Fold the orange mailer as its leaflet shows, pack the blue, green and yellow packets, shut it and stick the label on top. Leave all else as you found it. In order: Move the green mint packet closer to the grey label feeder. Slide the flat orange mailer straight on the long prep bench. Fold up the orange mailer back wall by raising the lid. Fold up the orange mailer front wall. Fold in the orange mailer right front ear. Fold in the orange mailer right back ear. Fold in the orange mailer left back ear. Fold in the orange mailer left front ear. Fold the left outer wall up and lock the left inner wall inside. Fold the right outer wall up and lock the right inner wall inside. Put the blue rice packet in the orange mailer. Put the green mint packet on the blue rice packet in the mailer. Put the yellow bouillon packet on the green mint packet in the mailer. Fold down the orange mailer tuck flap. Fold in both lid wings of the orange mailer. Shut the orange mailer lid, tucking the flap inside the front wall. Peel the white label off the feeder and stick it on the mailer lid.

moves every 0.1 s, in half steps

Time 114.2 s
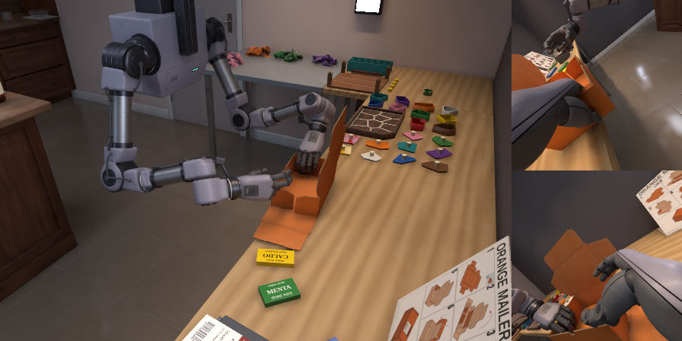C530 R513642494552517583585487449065t514507624i524586625m505587626r489540566l473538559e393649499 L543672555497600494544507589003t515446622i523427625m505427624r487429621l467427609e485644604

Lt499500500i500500501m500500501r500499500
Lt500501500i500499500m500499500
Li500499500m500499500r500499500l500499500
Lt500500499i500499499m500499499r500499500
Lt500500499i500499500m500498500r500498500l500498500
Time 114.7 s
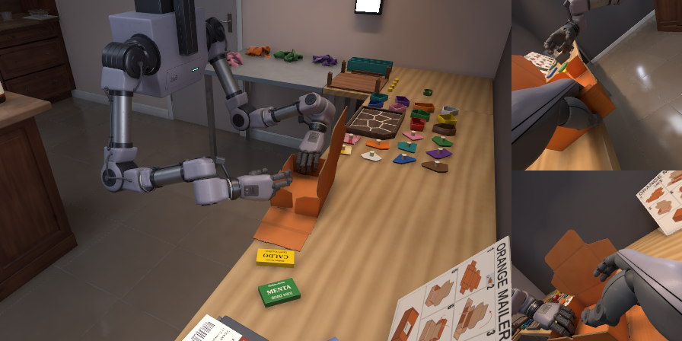C530 R514642494552517583585487449065t514507624i524586625m505587626r489540566l473538559e393649499 L543672554497600494545507589009t515449623i523424625m505425624r487427621l466427609e485644604

Lt500506499i500495500m500494500r500495500l499495500
Lt500516500i501491500m500489501r499492500l498492500
Lt501522500i501490500r499492500
Lt500524501i501492500l499497500
Lt500516501m500499500r500497500l500501500
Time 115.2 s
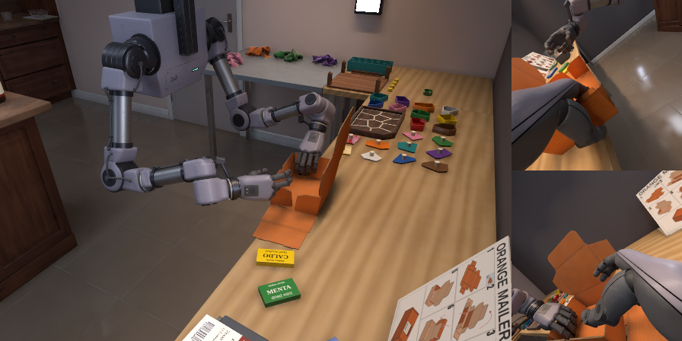C530 R514642493552517583585487449065t514507624i524586625m505587626r489540566l473538559e393649499 L543672554497600494544507589045t515474623i524412625m505414625r486417621l465419609e485644604

Lt499508501i500501500m500501500l500502500
Li500504500m500502500l501503500
Lt500500501i500505500
Li500504500m500502500r500501500l501503500
Li500503500r500502500
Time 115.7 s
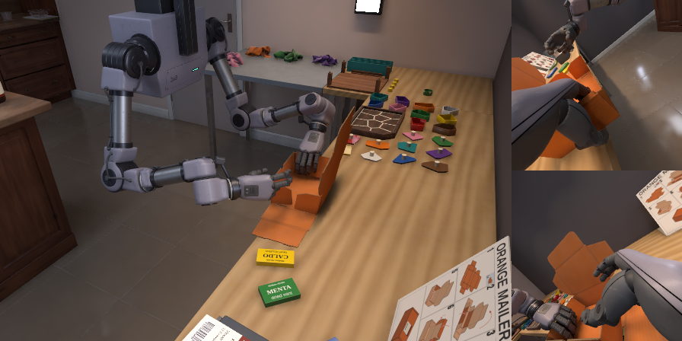C530 R514642494552517583585487449065t514507624i524586625m505587626r489540566l473538559e393649499 L543672554497600494544507589047t515478624i524416625m505416625r486416621l466423609e485644604

Li500503500m500500501r500503500l501503500
Lm500499500r500503500l501503500
Lm500501500r500503500
Li500502500r500503500l501503500
Lm500502500r500503500l500502500
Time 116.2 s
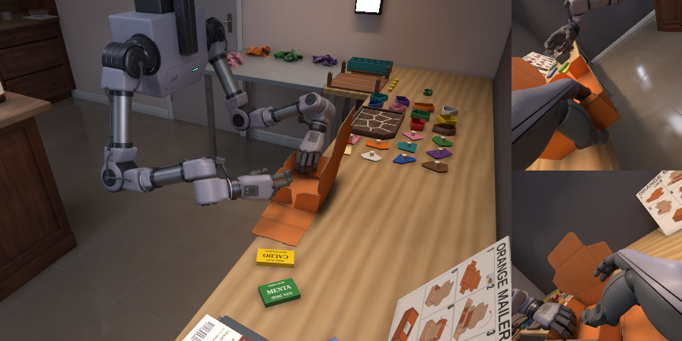C530 R514642494552517583585487449065t514507624i524586625m505587626r489540566l473538559e393649499 L543672554497600494544507589045t515478625i524418625m505417625r486421621l466427609e485644604

Lm500502500
Lm500503500
Li500499500m500503500
Lm500503500
hold
Li500501500m500502500
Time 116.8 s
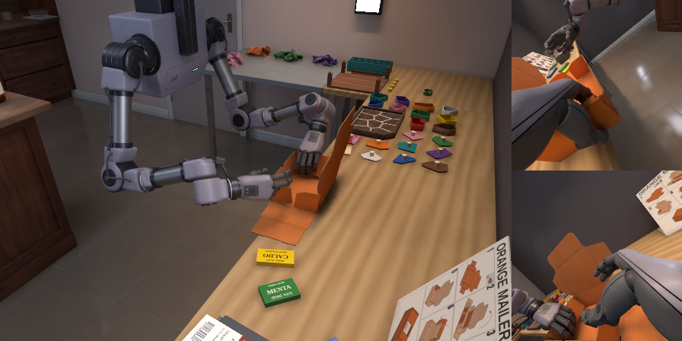C530 R514642494552517583585487449065t514507624i524586625m505587626r489540566l473538559e393649499 L543672554497600494544507589043t515478625i524418625m505420625r486422621l467428609e485644604

hold
Li500502500m500502500
Li500502500r500501500
Li500503500r500502500
Li500503500r500503500
Li500503500r500503500
Lm500501499
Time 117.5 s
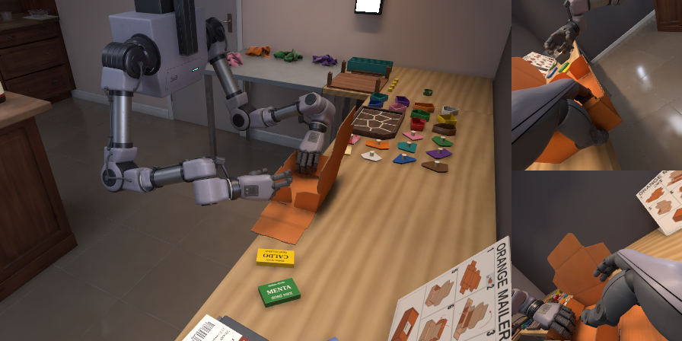C530 R514642494552517583585487449065t514507624i524586625m505587626r489540566l473538559e393649499 L543672554497600494544507589040t515478625i523422625m505422625r487425621l467428609e485644604

Lm500503500
Li500504500m500505500r500499500
Li500505500
Li500505500m500499500
Lt501491498i500502499m500501499r500501500l500502500
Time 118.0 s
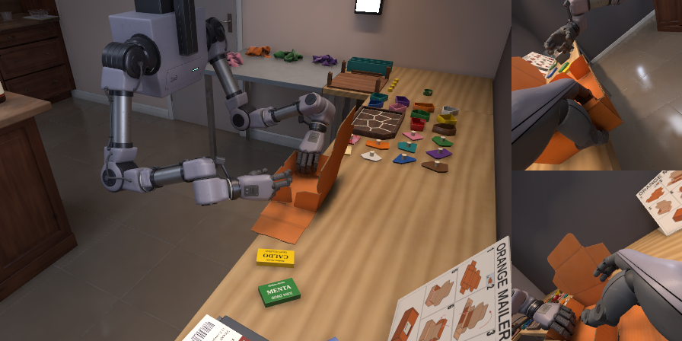C530 R514642494552517583585487449065t514507624i524586625m505587626r489540566l473538559e393649499 L543672554497600494544507589038t515478625i523426626m505425625r487424622l467428609e485644604

Lt501483496i500505499m500503499
Lt501482496i500506499m500504499r500502500
Lt501489497i499507499m500504499
Lt500497499i500505499m500505499l500502500
L500498498t500500501i500504500m500503500r500501500
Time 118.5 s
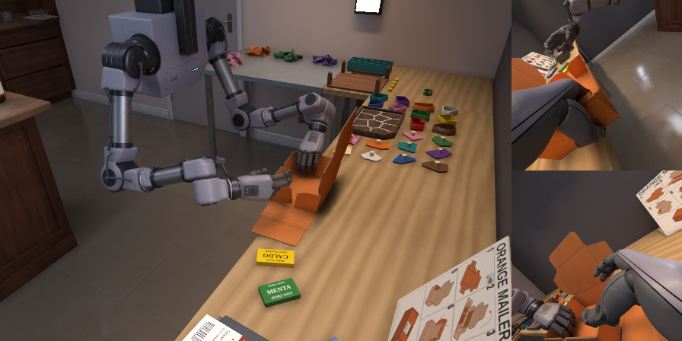C530 R514642494552517583585487449065t514507624i524586625m505587626r489540566l473538559e393649499 L543672554497600494544507589026t515469623i523428625m505428625r487426621l467430609e485644604

L499498496t500502501i500502500m500501500
L499500494t500502501i500501500l500501500
L497500495t500501500
L497500495t500501500i500499500
L497500497m500499500
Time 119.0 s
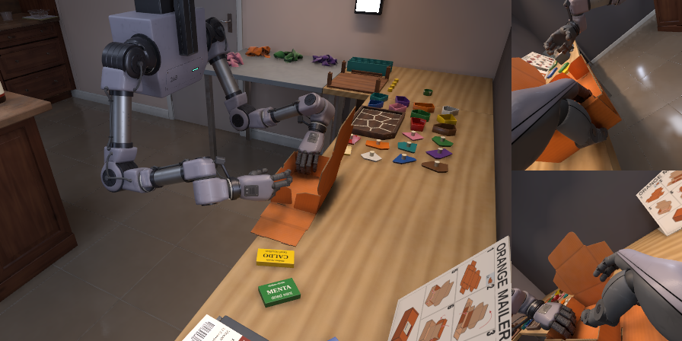C530 R513642494552517583585487449065t514507624i524586625m505587626r489540566l473538559e393649500 L542672553497600494544507589031t515474624i523428625m505428625r487427621l467431609e485644603

L499500496
Lt500499500
hold
Lt500499500
Lt500499500
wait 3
Lt500499500
hold
hold
L502488501498498500500t500497499i500501500
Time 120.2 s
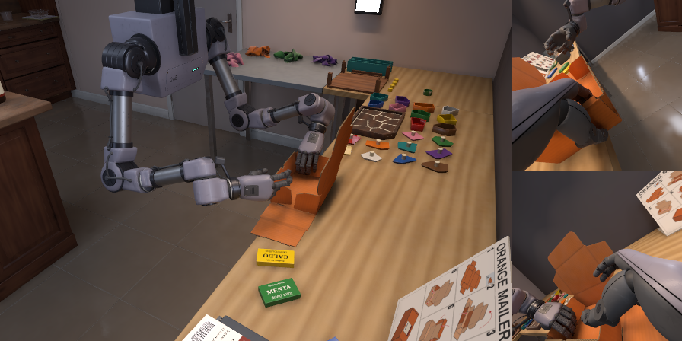C530 R513642494552517583585487449065t514507624i524586625m505587626r489540566l473538559e393649499 L542672553497600494544507589033t515475625i523427625m505427625r487427621l467431609e485643603

L505474503494496501500t501489497i500505499m500503500r500501500
L512452505491492504500t502481494i499510498m500505499r500502500
L514436507487488505500t502476492i499514497m500507498r500503500
L518428508483486506500t502482494m500506498
L523434511483490504500t502488496i499512497m500506498r500503500l500502500
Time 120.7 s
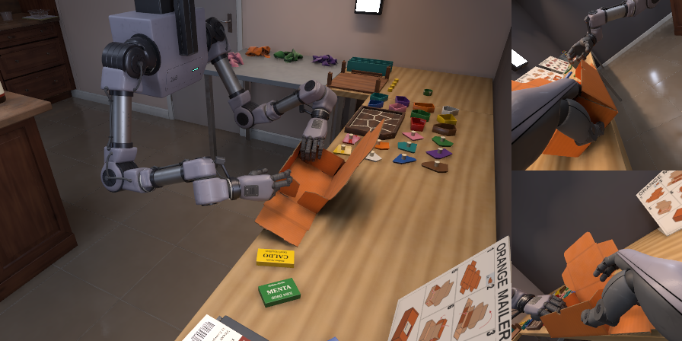C530 R513642493552517583585487449065t514507624i524586625m505587626r489540566l473538559e393649499 L545658554494598483536518592016t515463621i522431625m505431624r487430621l467431609e489643608

L530454513488498501500t502493499m500506499
L534476512491506496500t501495499i500507499l500501500
L527500508493508496500t501497500i500505499m500503499r500502500
L515514504497506497500t500499500i500502500m500501500r500501500
L505520503t500501501i500501500m500499500
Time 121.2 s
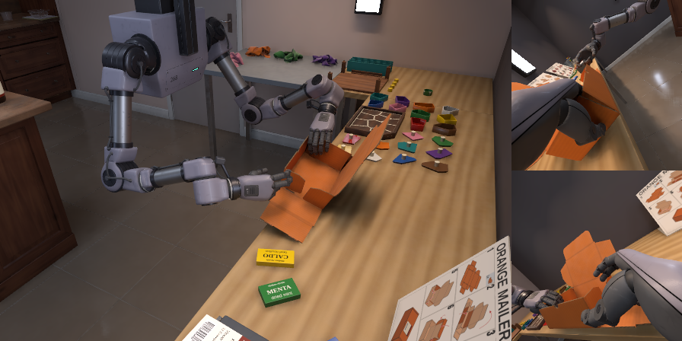C530 R514642494552517583585487449065t514507624i524586625m505587626r489540566l473538559e393649499 L551656556496597478540522589019t515466623i522432625m505432625r487432622l468432609e496641614

L502518501t499502501i501500500
L500516500t499502501
L500512500t499500500i500501500m500501500
L500508500
Lt500499500
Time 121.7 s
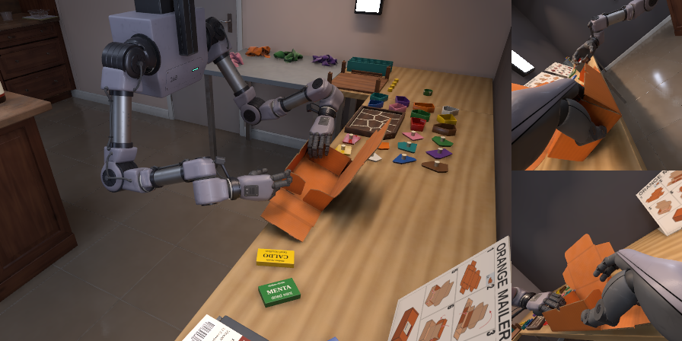C530 R513642494552517583585487449065t514507624i524586625m505587626r489540566l473538559e393649500 L552659556496597478540522589024t515470624i522431626m505432625r487433621l468432609e495641614

Li500501500
hold
Lt500499499
hold
hold
L498504500
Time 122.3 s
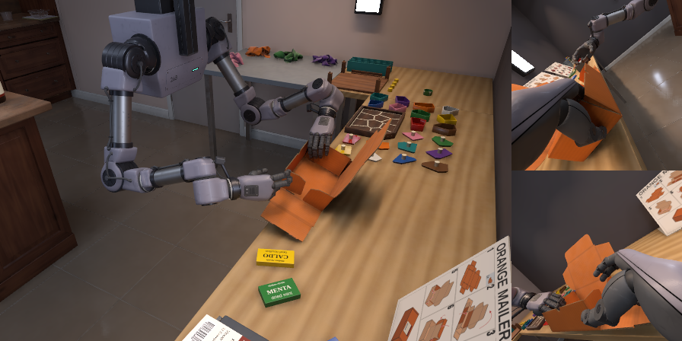C530 R514642494552517583585487449065t514507624i524586625m505587626r489540566l473538559e393649499 L552659556496597478540522589025t515471624i522430626m505432625r487433621l468432609e495641614

L496508501502500500500
L492518502506500499500
L490524502508502500500
L491530504508502500500t500499500
L491532504510502500500
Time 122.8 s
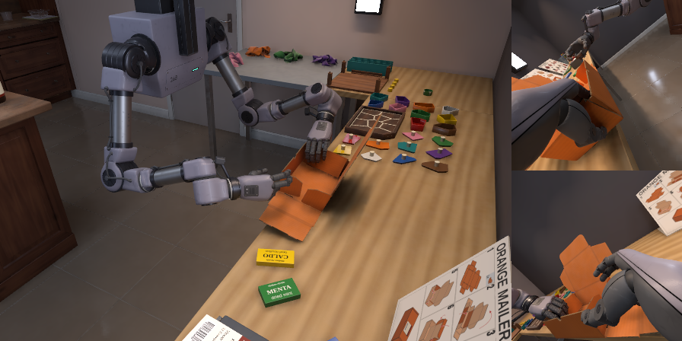C530 R514642493552517583585487449065t514507624i524586625m505587626r489540566l473538559e393649499 L550664557496598483541517590025t514472624i522431626m505432625r487433621l468432609e493642613

L493532504510500500500
L492530502508500500500
L494526501506500501500t501498500
L496520501506502499500
L498512500
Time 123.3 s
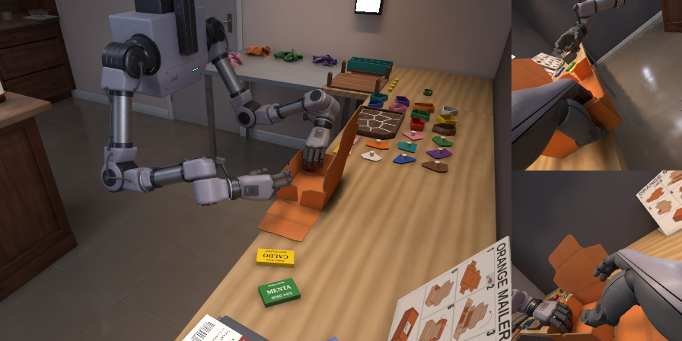C530 R514642494552517583585487449065t514507624i524586625m505587626r489540566l473538559e393649500 L548671558496599489542511590025t515472625i522431626m505432625r487432622l468432609e490643610

L498508500504500499500
hold
hold
hold
L500502500t501494499i500502499m500501500
Lt501487497i500505499m500503500r500501500
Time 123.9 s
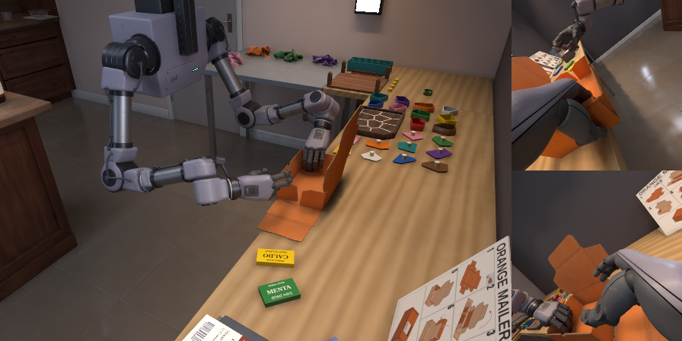C530 R514642494552517583585487449065t514507624i524586625m505587626r489540566l473538559e393649500 L548672558496600491541510591023t515470624i522432625m505432625r487432622l468432609e490643610

Lt502481494i499509498m500505499r500502499
L500500500502500500500t502482494i499509498m500506498r500503499
L500500500t501486495i499510497m500507498
L500500498502502500500i499510497m500507498r500501500
Lr500501500
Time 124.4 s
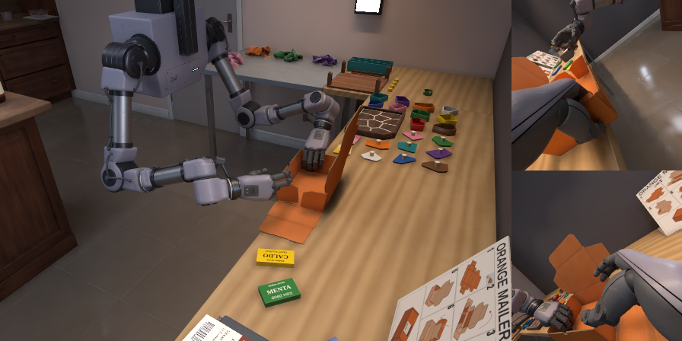C530 R514642494552517583585487449065t514507624i524586625m505587626r489540566l473538559e393649499 L548672558496600492542509590011t515463623i522436624m505436624r488435621l468432609e490643609

L500500500502500500500
Lt501487496
L500500500502500500500
hold
L500500498501502498500
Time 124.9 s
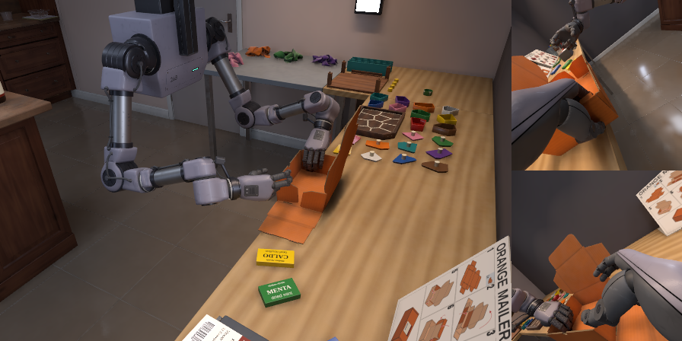C530 R514642494552517583585487449065t514507624i524586625m505587626r489540566l473538559e393649499 L548672558497600493542507590011t515462623i522436624m505436624r488435621l468432609e490643608

L495500495
L492500492500502500500
L487500489
L487500489500502500500
L487500487500504500500
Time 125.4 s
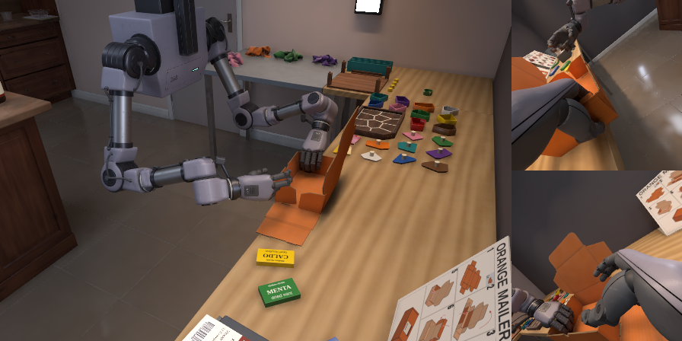C530 R514642494552517583585487449065t514507624i524586625m505587626r489540566l473538559e393649500 L546672556497600494543507590011t515462623i522436624m505436624r488435621l468432609e488643606

L487500489
L491498490
L495498495
hold
Li499509498m500506498
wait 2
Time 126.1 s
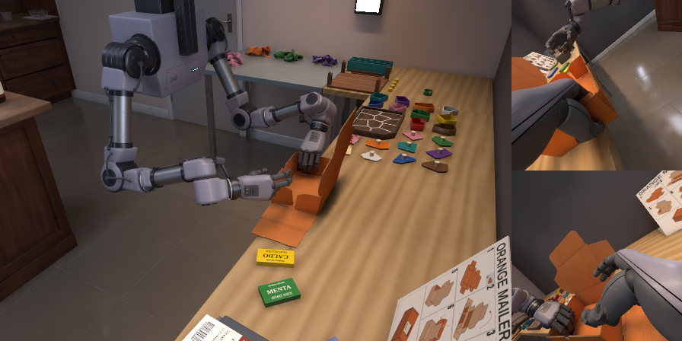C530 R514642494552517583585487449065t514507624i524586625m505587626r489540566l473538559e393649500 L544672554497600494544507589011t515462623i522437625m505437624r488435621l468432609e486643604

L500500500t502479491i499514495m500508497r500502500l500501500
Lt503474488i499516494m500510496
Lt503473488i499517494m500510496r500502500l500501500
Lt503478490i499515494m500509496r500503500l500501500
Li499516494l500501500
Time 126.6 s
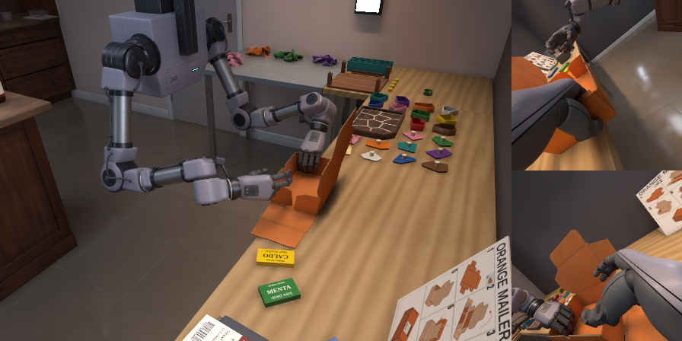C530 R514642494552517583585487449065t514507624i524586625m505587626r489540566l473538559e393649499 L544672554497600494544507589003t515458622i522439624m505439624r488438621l468433609e486643604

Lm500510496r500503499l500501500
Lt503477489r500503499l500501500
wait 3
L500500500500498500500
hold
hold
Lt503480491i499513495l500501500
Lt502485494i499510497m500508497
L500502500t502489496i500508497m500507497r500501500
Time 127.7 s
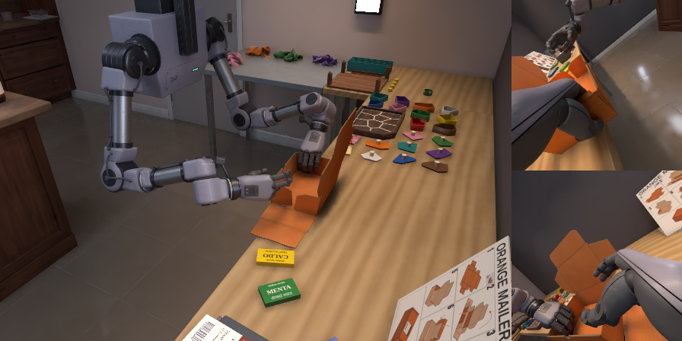C530 R514642494552517583585487449065t514507624i524586625m505587626r489540566l473538559e393649499 L544672554497600494544507590004t515459622i522440624m505440624r488439621l468435609e486643604

Lt501491497m500506497
L500504500501500504500t501492498i500507498m500505498
L500504500499500506500t501493498i500506498
L502504500499500506500t501493498
L502508500499500506500t501494498i500505499
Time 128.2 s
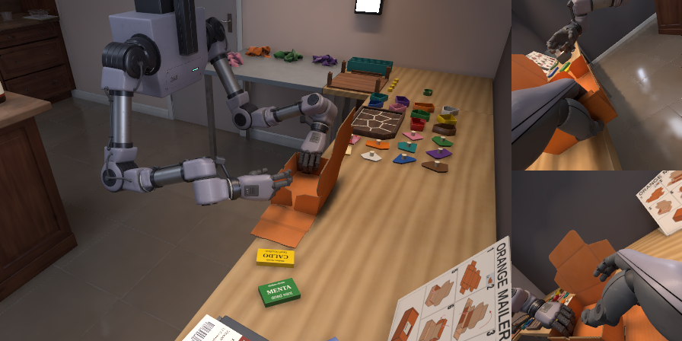C530 R514642494552517583585487449065t514507624i524586625m505587626r489540566l473538559e393649500 L544673554494600494544509590005t515460623i522440624m505440624r488439621l468435609e487643604

L502510500500500508500m500504499
L502510501500500508500i500504499m500503499
L500510502500498508500t500494498
L500512502499498506500
L500512502499500506500m500504498
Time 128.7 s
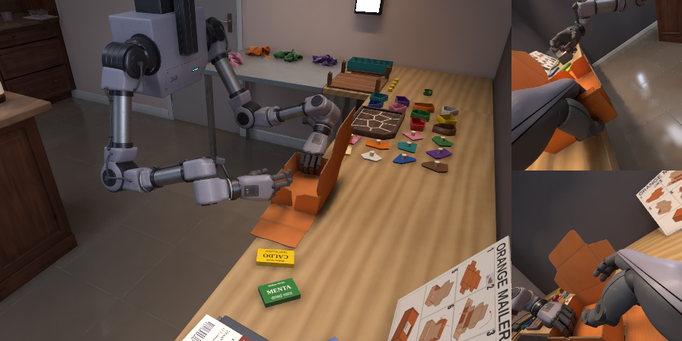C530 R514642493552517583585487449065t514507624i524586625m505587626r489540566l473538559e393649500 L544674554488599493543512590005t515460623i522440624m505440624r488439621l468435609e490642605

Lm500504499
hold
hold
hold
L499508502501500504500
hold
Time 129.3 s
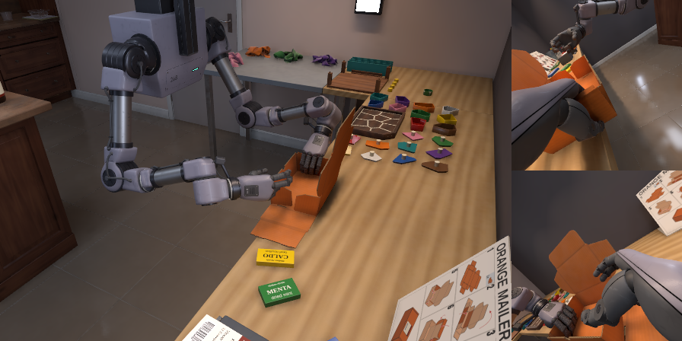C530 R514642493552517583585487449065t514507624i524586625m505587626r489540566l473538559e393649500 L544674554485599493543513589005t515461623i522440624m505440624r488439621l468435609e491642606

L500508502503498503500
L500508502503498505500
L500508502502498508500
L500508502502500508500
L500510502502500508500
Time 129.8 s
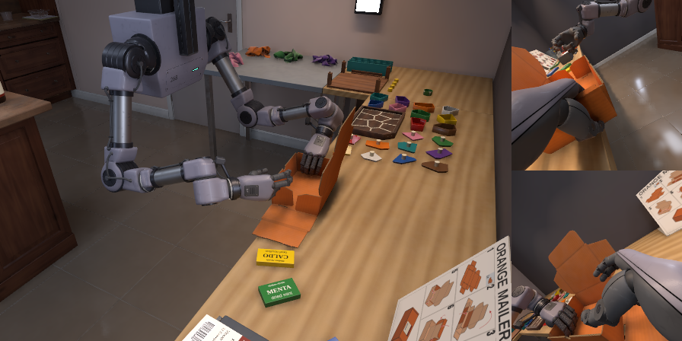C530 R514642494552517583585487449065t514507624i524586625m505587626r489540566l473538559e393649500 L544674554481598494542513590005t515461623i522440624m505441624r488439621l468435609e492641605

L500510502502500508500
L500510502502498508500
L499512502504498507500
hold
hold
L499512502
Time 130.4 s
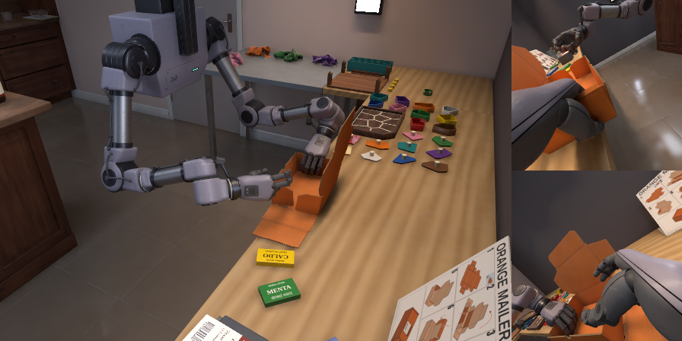C530 R514642494552517583585487449065t514507624i524586625m505587626r489540566l473538559e393649500 L544674554480598495542514590005t515461623i522440624m505441624r488440621l468435609e493640605

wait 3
L499512502504498507500
L499512502505498511500
L499512502505498513500
L499514502505498513500
L499514504506498515500
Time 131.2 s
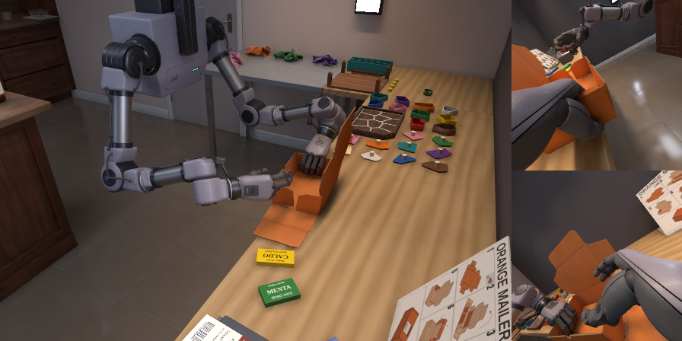C530 R514642494552517583585487449065t514507624i524586625m505587626r489540566l473538559e393649500 L544674554477597495542514590005t514461623i522440624m505441624r488440621l468435609e494639605

L499514504506498517500t502490497m500501500
L499516504508498517500
L497516503508498517500
L497516503508498517500t502490496m500502499
hold
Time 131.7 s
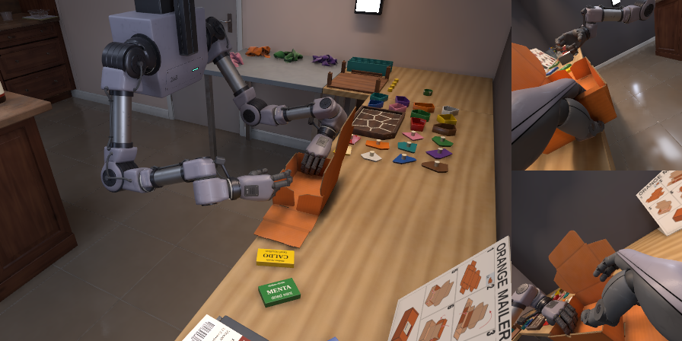C530 R514642494552517583585487449065t514507624i524586625m505587626r489540566l473538559e393649500 L544674554475597496541515590005t514461623i522440625m505440625r488440621l468435609e496638605

hold
Li500505499
Lt502490497
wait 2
Lt501495498i500502499m500501499
Lt500500499i500500499m500501500
Lt500501500i500499500m500499500r500499500l500499500
L497518505
Lt500501500i500499500m500498500r500498500l500498500
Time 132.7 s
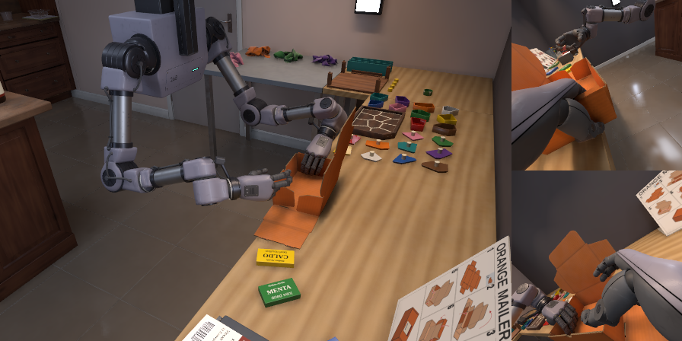C530 R514642493552517583585487449065t514507624i524586625m505587626r489540566l473538559e393649499 L544674553474597496541515590009t514463624i522438625m505439625r488439621l468435609e496638605

Li500499500r500498500l500498500
Lt500505500i500495500m500495500r500495500l499495500
Lt501509500i501492500m500494500r499494500l499493500
Lt501509501i501493500m500495500r500495501l498492500
Li500497500m500497500l499494500
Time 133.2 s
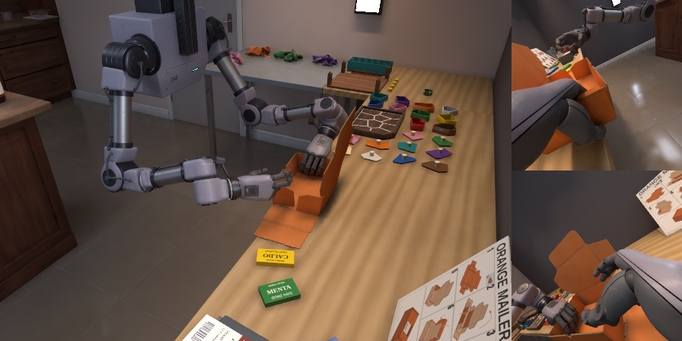C530 R514642493552517583585487449065t514507624i524586625m505587626r489540566l473538559e393649500 L544674553474596496541515590024t515470624i522431625m505432625r487432621l466427609e496638605

Li500501500
Li500503500
Lt500501500
Ll500501500
Lm500501500l500502500
Lm500502500r500501500
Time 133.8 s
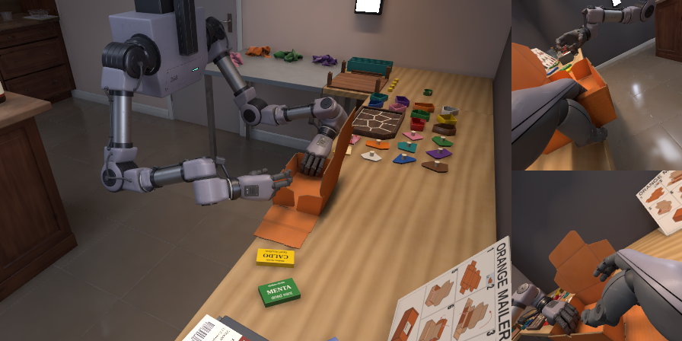C530 R514642493552517583585487449065t514507624i524586625m505587626r489540566l473538559e393649500 L544674553474596496541515590027t515474624i522432625m505431625r487432622l466425609e496638605

L495520505i500502500l501502501
Ll500502501
hold
Ll500502500
hold
hold
Ll500500499
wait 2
R515506504503498503500 Lt500497500m500503500r500504500
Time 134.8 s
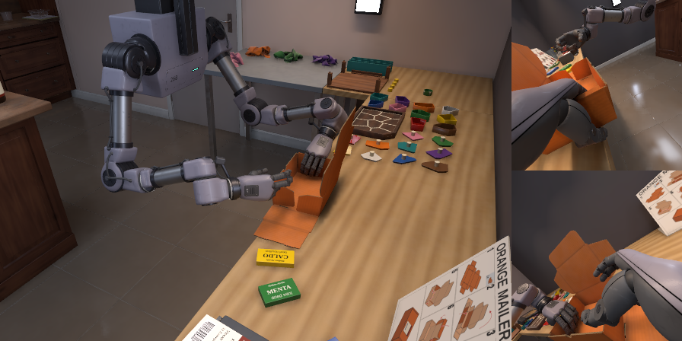C530 R514642493552517583585487449065t514507624i524586625m505587626r489540566l473538559e393649500 L544674553474596496541515590026t515474624i522433625m505433625r487432622l467427609e496638605

R534514506504496507500 L495518505504498509500t500495500m500505500r500505500
R564524511507494513500 L496516507503500505500r500506500
R582532515509492519500 L494514508502500501500t500496500m500499500r500501500
R578530518508492517500 L494510508501500498500t500496500
R559524515507494513500 L493508506499498496500t500496500
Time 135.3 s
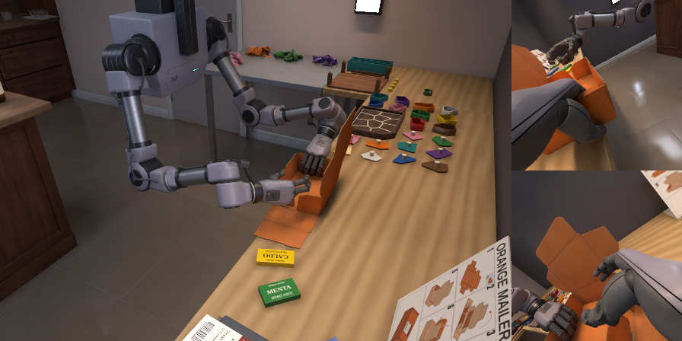C530 R529647496545517587589499454065t514507624i524586625m505587626r489540566l473538559e414650506 L545674554478597494542515590019t515468624i522433625m505434625r488435622l467427609e494640605

R527514508504496507500 L491506504497498495500t500496500
R507506502 L493504504497500495500t500496500
R500502500499500502500 L497502503499500494500t500496500
Lt500496500
Lt501494498i500504499m500502499r500502499l500501500
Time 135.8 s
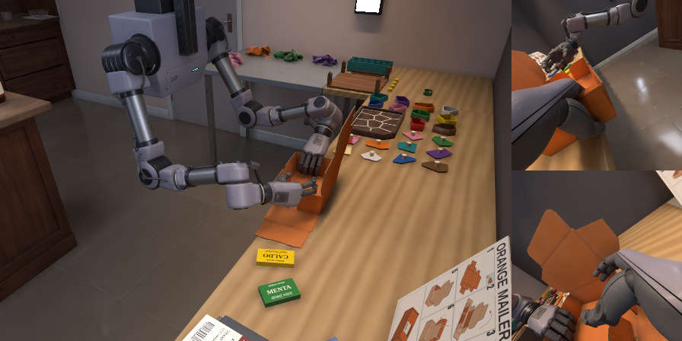C530 R533649497543517588590504456065t514507624i524586625m505587626r489540566l473538559e419650507 L544674554483598492542514590014t515463625i522433625m505433625r488435622l467427609e492641607

L500502498500500500500t502482492i499511497m500506498r500504499
Lt504471485i499517494m500509496r500506498l500502500
Lt504472484i499516494m500508497l500503500
Lt504475487i499516494r500504499l500504500
Lr500503499l500503500
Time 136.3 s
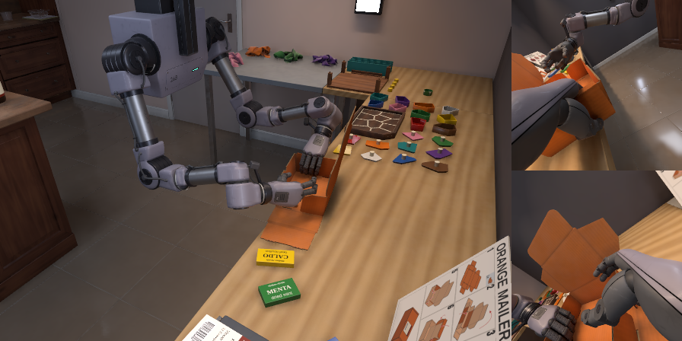C530 R533649497543517588589504455065t514507624i524586625m505587626r489540566l473538559e419650507 L544675554483598492542514590004t515456622i522437624m505438623r488439621l467431609e491641606

Lt503476487l500502500
Li499517494m500506498r500503499l499502500
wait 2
R504506499500496498500 Lt503481491i499512496m500504499l499501500
R508512498499492496500 Lt502485493i499510497m500503499r500502499l499500500
R511520495497490495500 Lt502488495i499508498m500502500l499500500
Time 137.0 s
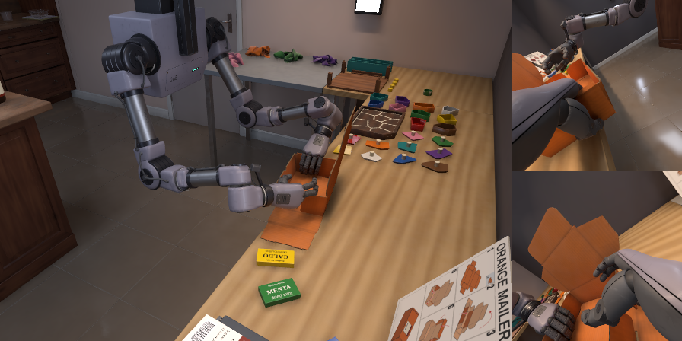C530 R534651497540517590591502459065t514507624i524586625m505587626r489540566l473538559e420649506 L544675554483598492542514590004t515457622i522437625m505438624r488439621l468433609e491641606

R511524495496490493500 Lt501490496l499500500
R507524496 Lt501491497m500501500r500501500l498500500
R501520498500498498500 Lt501492497i500507498l498500500
R498516500 L499502502l498500500
R496514501500500498500 Lt501492497l498500500
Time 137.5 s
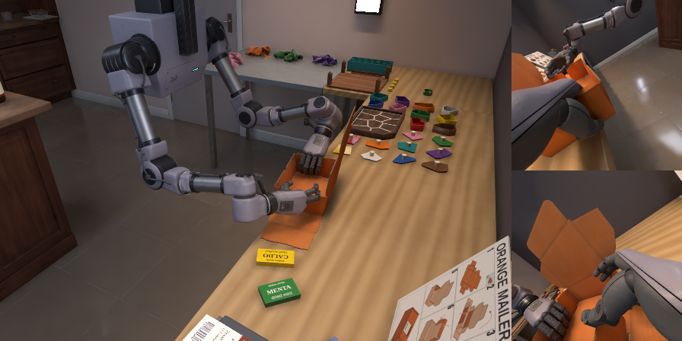C530 R535656497538517591593498462065t514507624i524586625m505587626r489540566l473538559e423648503 L544675554483598492542515590005t515458623i522437625m505438624r488439621l468432609e491641606

R497510503 Lm500501500l498500500
R494512501 Lt500493498l498500500
R494512501m500500499 Li500506498l498500500
R496512501 Ll498500500
Ll498500500
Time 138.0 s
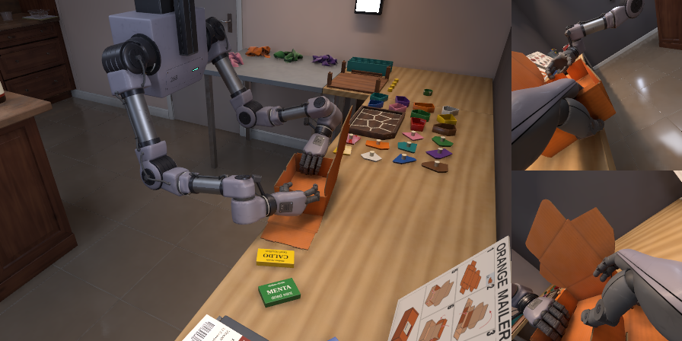C530 R534656497538517591592496462064t514507624i524586625m505586625r489540566l473538559e422648503 L544675554483598492542515590005t515458623i522437625m505438624r488439621l467431609e491642607

Ll497500500
Ll497500500
Ll497500500
Rm500502501 Lt500494498l497501500
Ll497501500
Ll497501500
R497510503501498504500 Ll497501500
Ll497501500
Ll497501500
R496512501502500501500 Ll497500500
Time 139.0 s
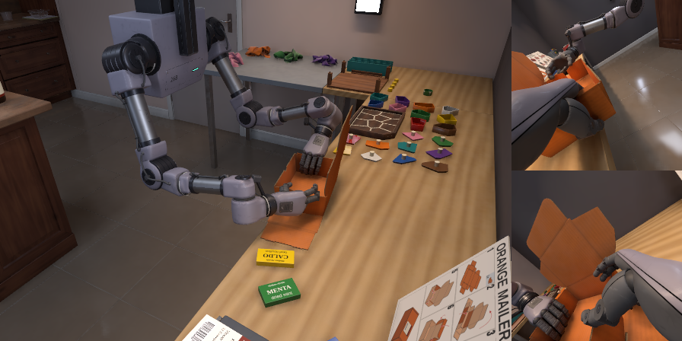C530 R534656497538518591593495463065t514507624i524586625m505587625r489540566l473538559e423648503 L544675554483598492542514590005t515458623i522437625m505438624r488439621l467431609e491642607

R496514501502500500500 Ll497500500
R496514501500500500500 Ll497500500
R497514503500500500500 Ll496501500
R497514503 Ll496501500
R497514503502498501500 Ll496501500
